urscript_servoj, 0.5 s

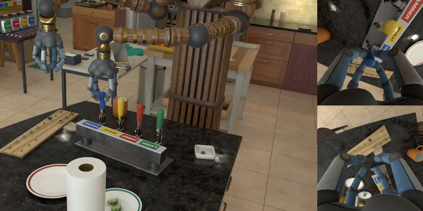R joints 53 105 -103 75 -73 82 91, 783 -471 302, 0 0 -100, -31 95 0, 41, tips 0 -31 179, 30 0 179, 0 30 178, -31 0 179. L joints -5 88 -90 54 88 -89 -55, 783 -172 229, 0 0 -100, 39 92 0, 35, tips 0 27 179, 27 0 179, 0 -28 179, -27 0 179. Torso joints 477. Base. Camera 2074 653 860, -85 -36 -40, -42 90 8
servoj([0.9221, 1.8280, -1.8014, 1.3093, -1.2657, 1.4235, 1.5893]) # right
rq_move(201) # right
set_thumb([0.000, -0.031, 0.179]) # right
set_index([0.030, 0.000, 0.179]) # right
set_middle([0.000, 0.030, 0.178]) # right
set_ring([-0.031, 0.000, 0.179]) # right
servoj([-0.0838, 1.5426, -1.5632, 0.9358, 1.5371, -1.5518, -0.9543]) # left
rq_move(209) # left
set_thumb([0.000, 0.027, 0.179]) # left
set_index([0.027, 0.000, 0.179]) # left
set_middle([0.000, -0.028, 0.179]) # left
set_ring([-0.027, 0.000, 0.179]) # left
set_torso([0.477])
set_base([0.000, 0.000, 0.0000])

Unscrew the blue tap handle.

servoj([0.9220, 1.8289, -1.8007, 1.3084, -1.2648, 1.4248, 1.5888]) # right
set_index([0.031, 0.000, 0.179]) # right
set_middle([0.001, 0.030, 0.178]) # right
set_ring([-0.032, 0.001, 0.178]) # right
servoj([-0.0854, 1.5492, -1.5759, 0.9324, 1.5504, -1.5486, -1.9019]) # left
set_index([0.026, 0.000, 0.179]) # left
set_middle([-0.001, -0.027, 0.180]) # left
set_torso([0.476])
set_base([0.000, 0.000, -0.0004])
